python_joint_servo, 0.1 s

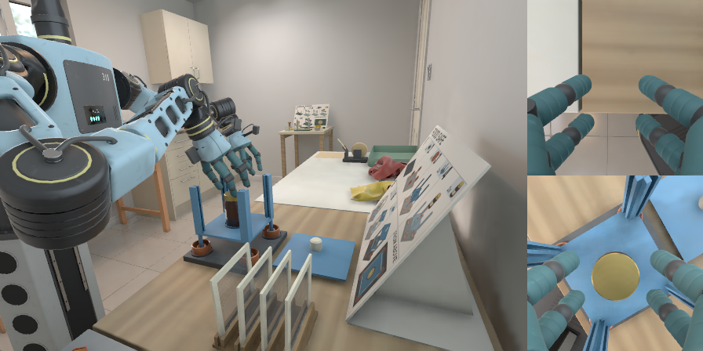R joints 48 39 -59 131 49 -95 133, 409 -63 168, 35 22 -91, 54 -84 0, 54, tips 19 -35 131, 19 35 131, -19 35 131, -19 -35 131. L joints 46 63 -57 126 -121 74 -61, 456 195 130, 35 -18 -92, -47 -88 -1, 36, tips 19 26 131, 19 -26 131, -19 -26 131, -19 26 131. Torso joints 721. Base. Camera 459 -677 349, 4 96 -26, 100 -6 -6
right.servo_j([0.846, 0.674, -1.024, 2.292, 0.860, -1.650, 2.319])
right.gripper.move(0.054)
right.move_thumb(0.019, -0.035, 0.131)
right.move_index(0.019, 0.035, 0.131)
right.move_middle(-0.019, 0.035, 0.131)
right.move_ring(-0.019, -0.035, 0.131)
left.servo_j([0.797, 1.106, -0.994, 2.195, -2.117, 1.291, -1.060])
left.gripper.move(0.036)
left.move_thumb(0.019, 0.026, 0.131)
left.move_index(0.019, -0.026, 0.131)
left.move_middle(-0.019, -0.026, 0.131)
left.move_ring(-0.019, 0.026, 0.131)
torso.move(0.721)
base.move(0.000, 0.000, 0.000)

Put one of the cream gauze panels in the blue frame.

right.servo_j([0.862, 0.665, -1.010, 2.295, 0.880, -1.673, 2.323])
right.move_middle(-0.019, 0.036, 0.131)
left.move_ring(-0.019, 0.027, 0.131)
